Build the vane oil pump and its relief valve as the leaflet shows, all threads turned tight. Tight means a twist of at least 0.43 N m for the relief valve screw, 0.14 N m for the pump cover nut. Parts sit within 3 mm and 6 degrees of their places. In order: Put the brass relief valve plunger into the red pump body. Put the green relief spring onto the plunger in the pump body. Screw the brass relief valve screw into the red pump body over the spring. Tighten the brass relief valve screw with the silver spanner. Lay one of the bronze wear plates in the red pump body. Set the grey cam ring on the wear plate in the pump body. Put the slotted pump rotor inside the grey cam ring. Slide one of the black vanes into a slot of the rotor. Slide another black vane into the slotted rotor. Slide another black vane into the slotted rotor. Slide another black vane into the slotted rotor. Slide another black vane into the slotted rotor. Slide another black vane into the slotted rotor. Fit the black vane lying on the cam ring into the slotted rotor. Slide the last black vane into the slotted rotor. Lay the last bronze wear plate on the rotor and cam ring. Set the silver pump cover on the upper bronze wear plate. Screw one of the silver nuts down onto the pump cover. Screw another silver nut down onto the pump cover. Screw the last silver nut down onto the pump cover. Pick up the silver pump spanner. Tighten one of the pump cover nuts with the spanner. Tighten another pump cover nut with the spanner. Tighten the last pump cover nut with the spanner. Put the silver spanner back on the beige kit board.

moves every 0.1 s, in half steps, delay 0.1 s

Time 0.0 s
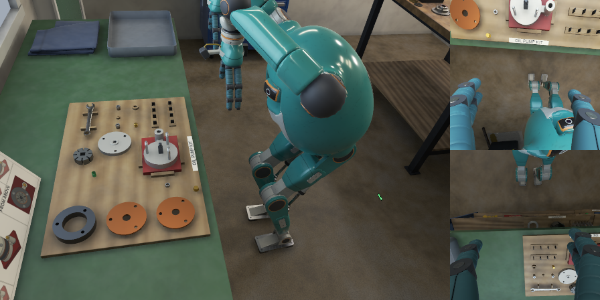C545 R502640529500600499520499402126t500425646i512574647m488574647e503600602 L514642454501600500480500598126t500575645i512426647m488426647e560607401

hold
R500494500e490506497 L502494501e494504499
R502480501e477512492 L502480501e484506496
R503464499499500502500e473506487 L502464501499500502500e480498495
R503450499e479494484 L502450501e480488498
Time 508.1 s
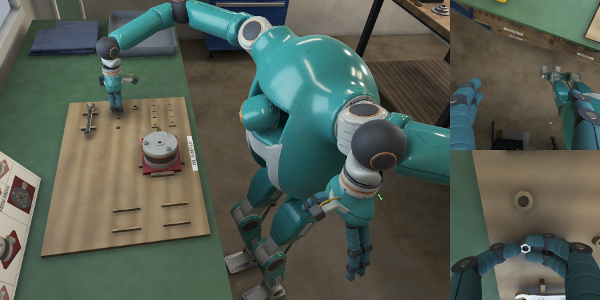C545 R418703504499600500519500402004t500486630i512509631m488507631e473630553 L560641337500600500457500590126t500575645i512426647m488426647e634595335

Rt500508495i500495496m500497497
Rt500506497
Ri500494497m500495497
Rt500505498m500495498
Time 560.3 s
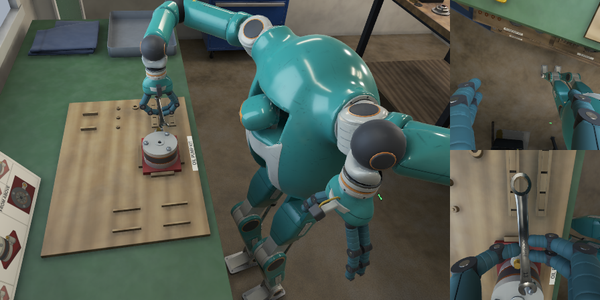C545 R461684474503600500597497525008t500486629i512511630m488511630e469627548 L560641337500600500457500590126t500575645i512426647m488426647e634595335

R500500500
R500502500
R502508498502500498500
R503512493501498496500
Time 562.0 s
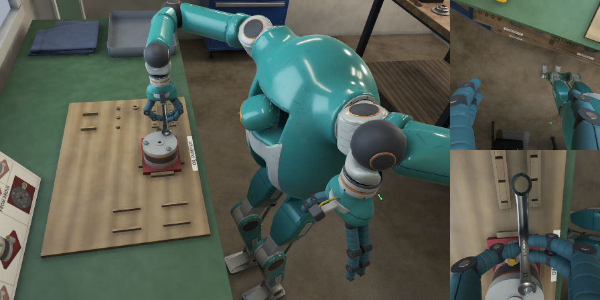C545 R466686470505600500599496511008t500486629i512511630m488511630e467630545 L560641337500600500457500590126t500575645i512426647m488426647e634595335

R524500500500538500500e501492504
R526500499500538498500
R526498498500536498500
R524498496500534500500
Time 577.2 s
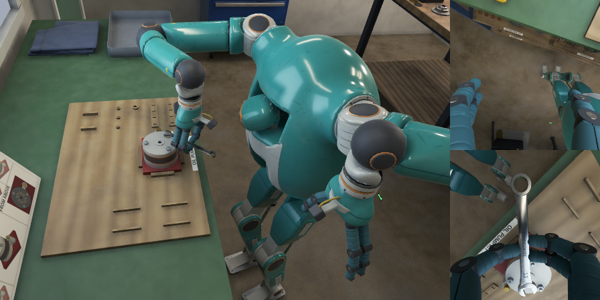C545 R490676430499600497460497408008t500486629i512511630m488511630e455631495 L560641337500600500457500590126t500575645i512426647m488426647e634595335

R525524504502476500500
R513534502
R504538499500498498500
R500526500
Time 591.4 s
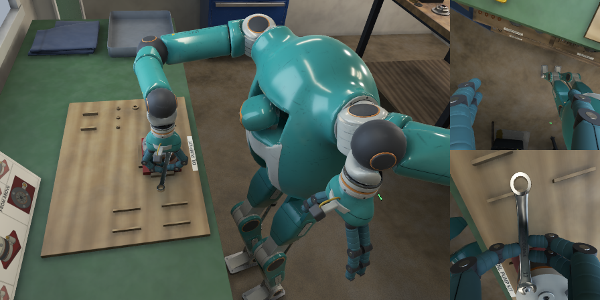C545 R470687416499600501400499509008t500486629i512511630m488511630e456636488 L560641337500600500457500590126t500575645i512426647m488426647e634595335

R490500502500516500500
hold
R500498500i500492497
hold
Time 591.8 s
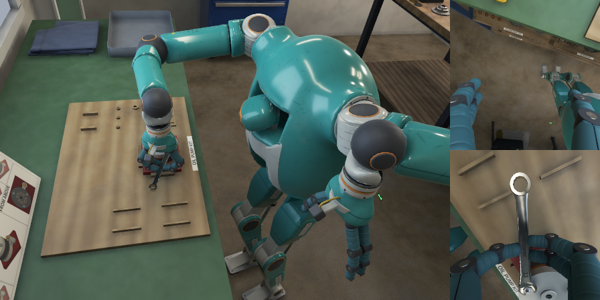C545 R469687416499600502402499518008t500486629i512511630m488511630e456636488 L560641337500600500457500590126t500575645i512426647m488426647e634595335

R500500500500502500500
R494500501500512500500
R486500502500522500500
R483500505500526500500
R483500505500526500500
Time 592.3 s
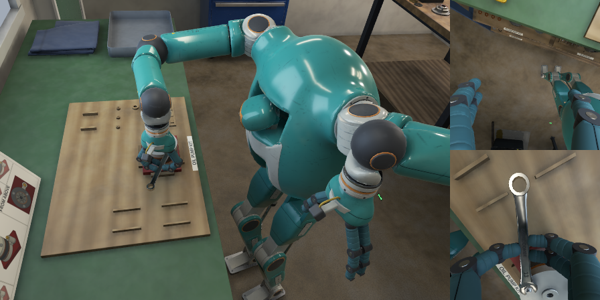C545 R467687417499600502404499529008t500486629i512511630m488511630e456636489 L560641337500600500457500590126t500575645i512426647m488426647e634595335

R483500507500526500500
R485500507500526500500
R490500504500516500500
hold
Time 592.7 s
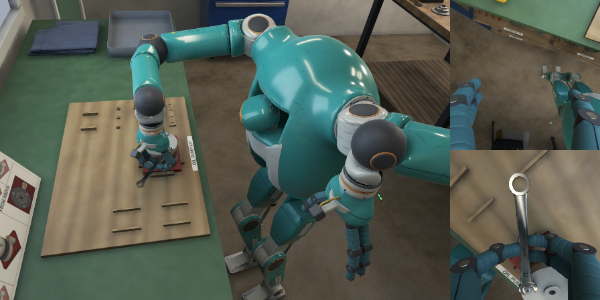C545 R464687418500600502411499546008t500486629i512511630m488511630e456636490 L560641337500600500457500590126t500575645i512426647m488426647e634595335

R498498500
hold
R498500500500502498500
R492500503500512498500
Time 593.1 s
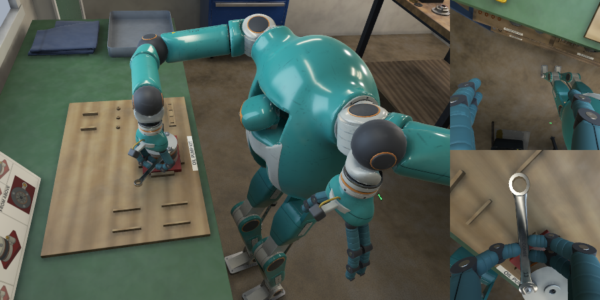C545 R464687418500600502411499546008t500486629i512511630m488511630e456636491 L560641337500600500457500590126t500575645i512426647m488426647e634595335

R487500508500522500500
R484500511500528500500
R486500511502526500500
R491500508502516500500
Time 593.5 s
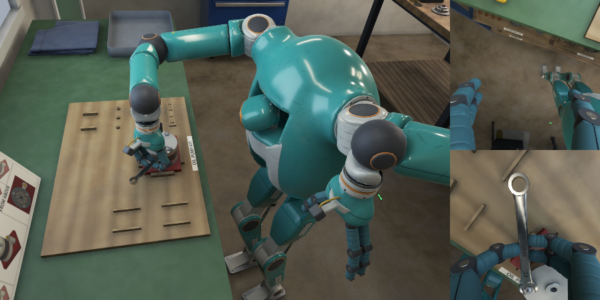C545 R461687420500600502420499560008t500486629i512511630m488511630e456637492 L560641337500600500457500590126t500575645i512426647m488426647e634595335

R496500503500506500500
hold
hold
R502500500500494500500
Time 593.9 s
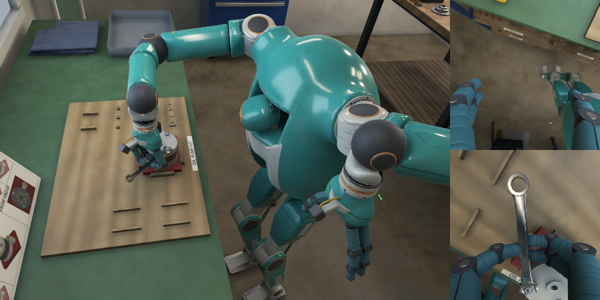C545 R461687420500600502423499564008t500486629i512511630m488511630e456637493 L560641337500600500457500590126t500575645i512426647m488426647e634595335

R506500497500488500500
R506500497500490500500
hold
hold
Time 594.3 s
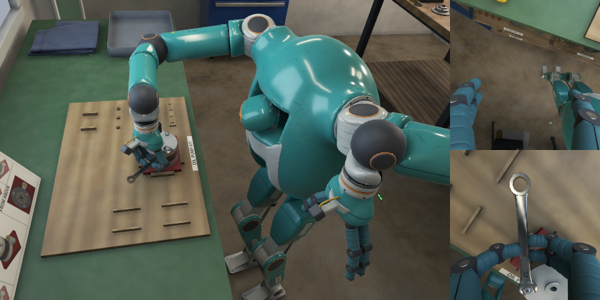C545 R461687420500600502419499559008t500486629i512511631m488511630e456637492 L560641337500600500457500590126t500575645i512426647m488426647e634595335

hold
R496498490
R493498483
R492494479
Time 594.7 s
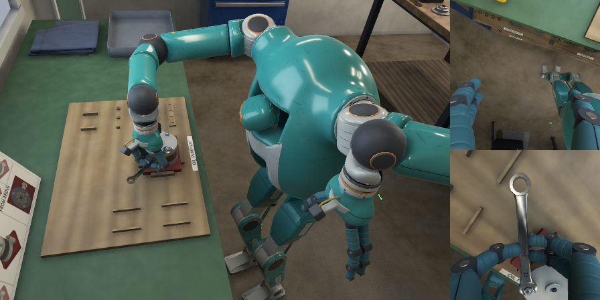C545 R461687418500600502419499559008t500486629i512511631m488511630e456637490 L560641337500600500457500590126t500575645i512426647m488426647e634595335

R492486479
R498464486
R505444493500496500500
R520450499500476500500
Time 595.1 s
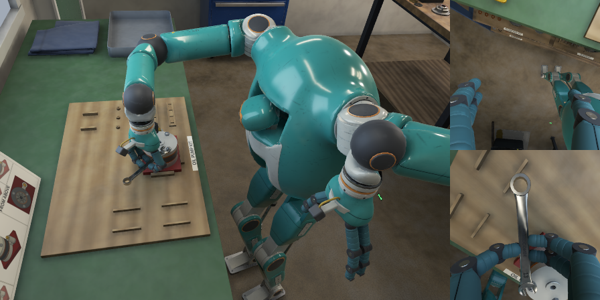C545 R460680415500600502419499558008t500486629i512511631m488511630e456633487 L560641337500600500457500590126t500575645i512426647m488426647e634595335

R534472498500452500500e498464498
R546488498500438500500t500510495i500492495m500491495e498462498
R551494499500432500500e499476496
R553500499500432500500e501496492
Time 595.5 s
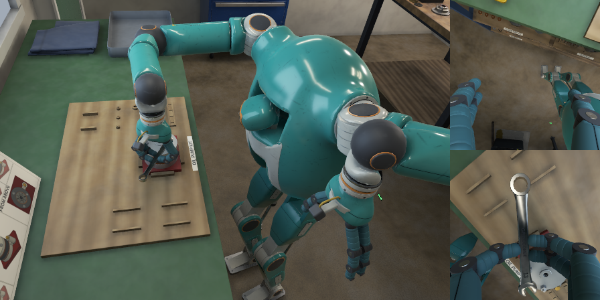C545 R469676415499600502402498521008t500486629i512511630m488511630e456627486 L560641337500600500457500590126t500575645i512426647m488426647e634595335

R553500499500430500500e502502489
R553500499500432500500e504502487
R550502497500436498500e504502487
R536516498500454498500
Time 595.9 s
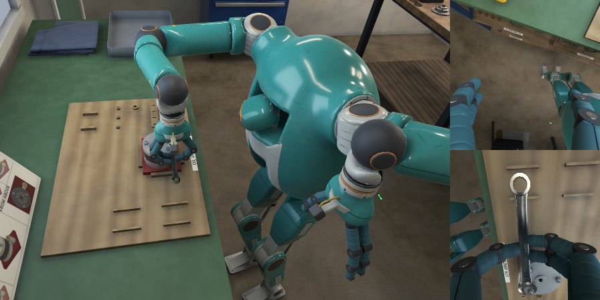C545 R480676414498600501404498471008t500486629i512511630m488511630e457627483 L560641337500600500457500590126t500575645i512426647m488426647e634595335

R520528499500474500500
R508538501
R502540500
R500526500500500498500
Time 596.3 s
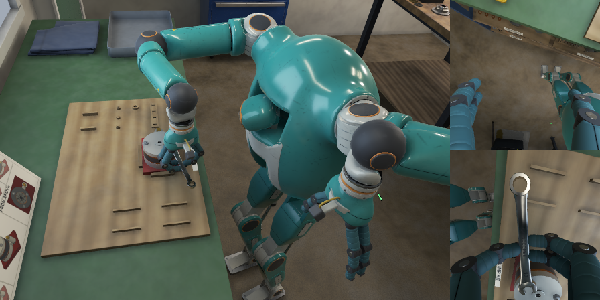C545 R483684414498600501409498459008t500486629i512511630m488511630e457631483 L560641337500600500457500590126t500575645i512426647m488426647e634595335

hold
hold
hold
R498508502500500502500
R495514505501502504500
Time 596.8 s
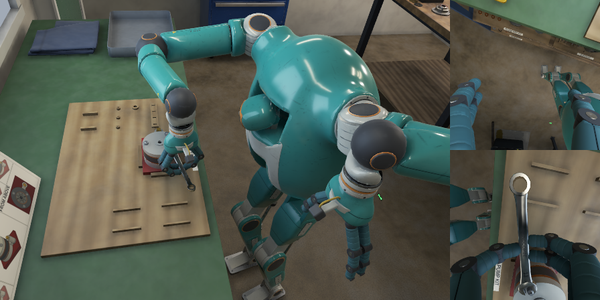C545 R483685414498600500409499459008t500486629i512511630m488511630e457632483 L560641337500600500457500590126t500575645i512426647m488426647e634595335

R493512507
R492504510
R492500512
R492500510
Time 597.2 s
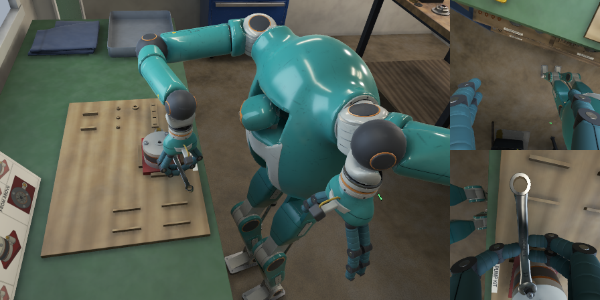C545 R481687416497600501408497460008t500486629i512511630m488511630e457633485 L560641337500600500457500590126t500575645i512426647m488426647e634595335

R495500507
hold
hold
hold
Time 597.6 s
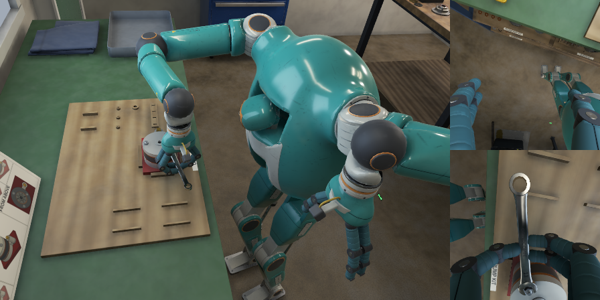C545 R480687417497600501408497460008t500486629i512511630m488511630e456633486 L560641337500600500457500590126t500575645i512426647m488426647e634595335

R496500503
R493500505
R488498502500510500500
R486498498500520500500
R488500500500518500500
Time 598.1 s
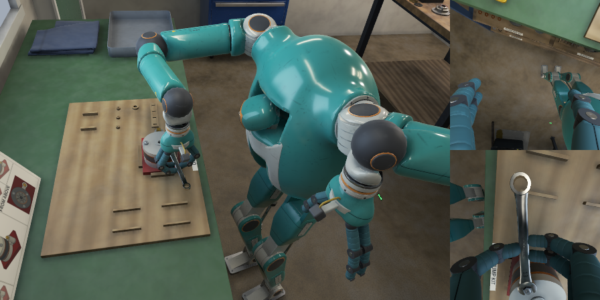C545 R479687417497600501407498464008t500486630i512511630m488511630e456633487 L560641337500600500457500590126t500575645i512426647m488426647e634595335

hold
R494500503
hold
R494500503500502500500
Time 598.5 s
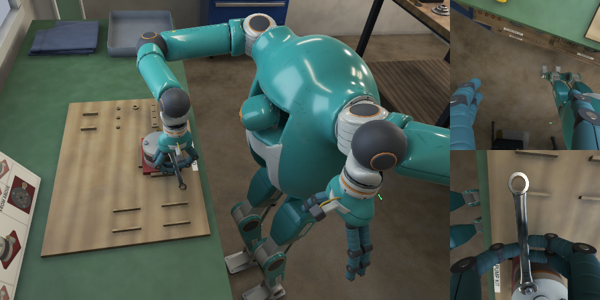C545 R478687417497600501405498469008t500486630i512511630m488511630e456633487 L560641337500600500457500590126t500575645i512426647m488426647e634595335

R490500502500510500500
R484500501500518500500
R482500499500520500500
R484500501500520500500
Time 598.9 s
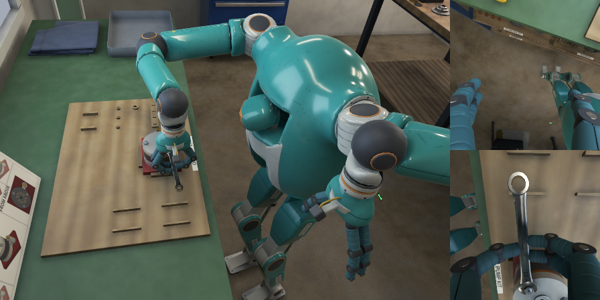C545 R476687416498600501402498479008t500486630i512511630m488511630e456633487 L560641337500600500457500590126t500575645i512426647m488426647e634595335

R488500502500514500500
hold
hold
hold
R488500502500512502500
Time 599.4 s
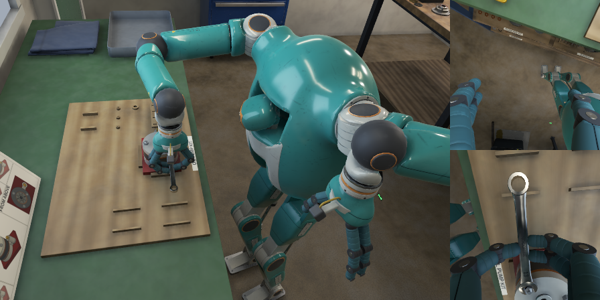C545 R476687416498600501401498484008t500486630i512511630m488511630e456633487 L560641337500600500457500590126t500575645i512426647m488426647e634595335

R482500501502522502500t500511493i500493497
R484500503502518500500
R490500504
hold
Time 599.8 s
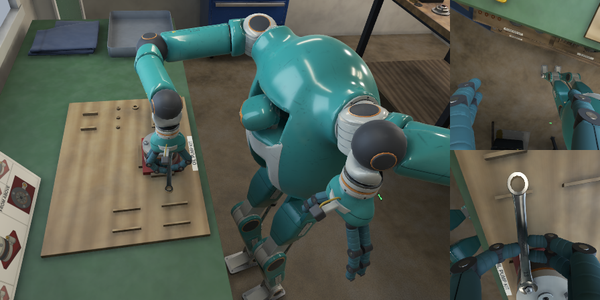C545 R474687416498600502400498495008t500486630i512511630m488511630e456633487 L560641337500600500457500590126t500575645i512426647m488426647e634595335

hold
R486500502500512500500
R480500503500522500500
R484500503500518500500
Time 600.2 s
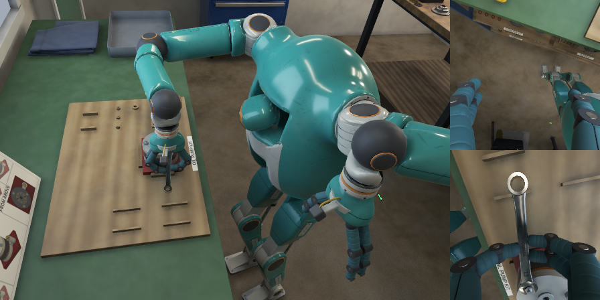C545 R473687416498600502400498500008t500486630i512511630m488511630e456634487 L560641337500600500457500590126t500575645i512426647m488426647e634595335

R490500504
hold
hold
R501500504500492502500
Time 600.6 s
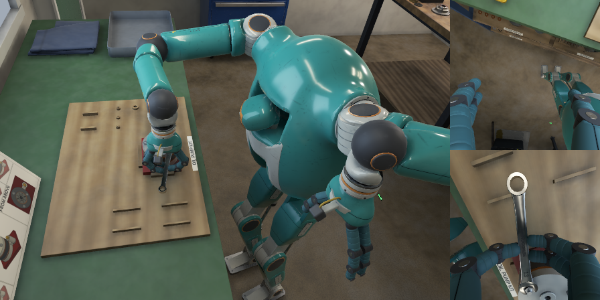C545 R472687416499600502400499505008t500486630i512510630m488511630e456634487 L560641337500600500457500590126t500575645i512426647m488426647e634595335

R507500505500484502500
R507500503500486500500
hold
hold
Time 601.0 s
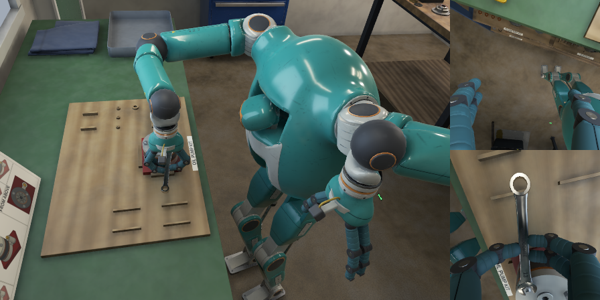C545 R473687416498600502400498497008t500486629i512511631m488511630e456634487 L560641337500600500457500590126t500575645i512426647m488426647e634595335

R500498500
hold
R503498491
R505498483
R506496479
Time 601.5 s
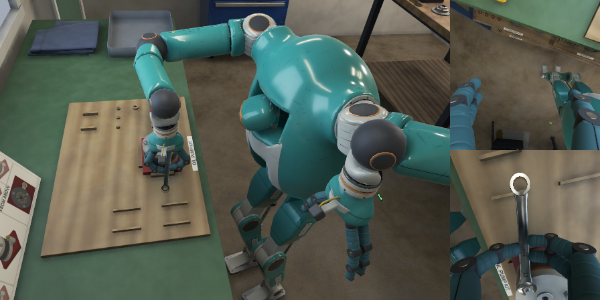C545 R473687415498600502400498497008t500486629i512511631m488511630e457634485 L560641337500600500457500590126t500575645i512426647m488426647e634595335

R507490481
R504466489
R496446501
R474450523500498500500e490466526
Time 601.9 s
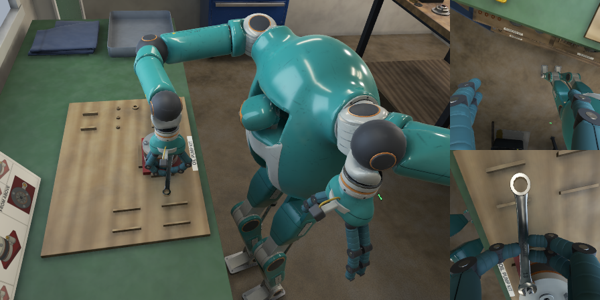C545 R474682412498600502400498497008t500486629i512511631m488511630e457630483 L560641337500600500457500590126t500575645i512426647m488426647e634595335

R449470547500496500500e487474555
R430486567500496500500
R420494575500496500500
R416500580500496500500
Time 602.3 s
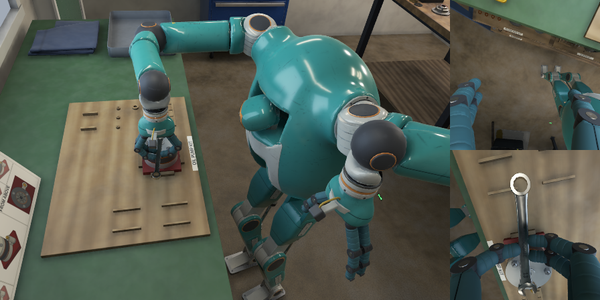C545 R462676423498600502400498494008t500486629i512511631m488511630e454627497 L560641337500600500457500590126t500575645i512426647m488426647e634595335

R416500580500494500500
R416500580500494500500
R416502580500496500500
R416508580500496500500
